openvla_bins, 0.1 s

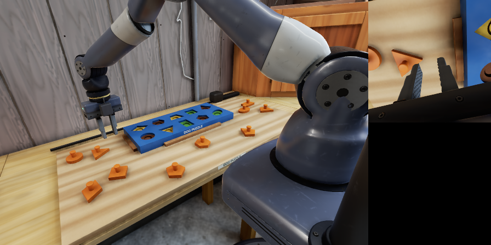R -257 35 649, 7 90 42, 76 -32 56, 27. Base. Camera 372, -6 -90 -42

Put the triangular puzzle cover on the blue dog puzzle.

120 134 123 129 135 131 63 128 128 128
